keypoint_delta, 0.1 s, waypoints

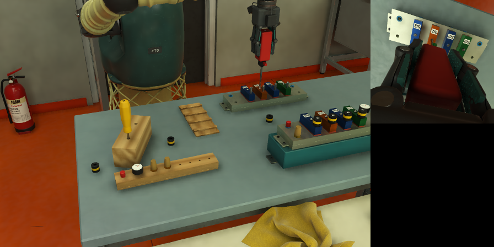R 268 461 1264, 0 100 0, 96 0 27, 42. Base. Camera 677, -1 52 85, 100 2 0

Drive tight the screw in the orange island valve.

R500502500510500502492500496 B500500500
